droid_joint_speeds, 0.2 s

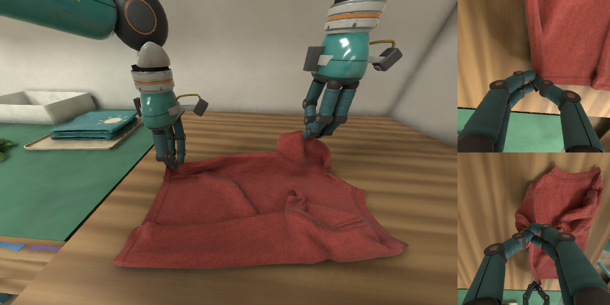R joints 87 63 -79 107 91 -80 -113, 443 -196 125, 0 0 -100, -100 8 0, 0, tips 0 -10 145, 12 1 146, -12 2 147. L joints 86 40 -84 89 -93 76 -120, 475 84 52, -1 0 -100, -99 12 1, 0, tips 0 7 145, 12 -5 147, -12 -5 147. Torso joints 482. Base. Head -6 34. Camera 196 -9 256, 82 -8 -57, -10 -100 0

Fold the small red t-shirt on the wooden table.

[0.04, 0.04, 0.03, 0.10, 0.04, -0.04, 0.15, 1.00, 0.000, 0.000, 0.000, 0.000, 0.000, 0.000, 0.000, 0.000, 0.000, 0.04, 0.05, 0.03, 0.09, 0.03, 0.04, 0.04, 1.00, 0.000, 0.000, 0.000, 0.000, 0.000, 0.000, 0.000, 0.000, 0.000, 0.000, 0.000, 0.000, 0.00, 0.00, 0.00]
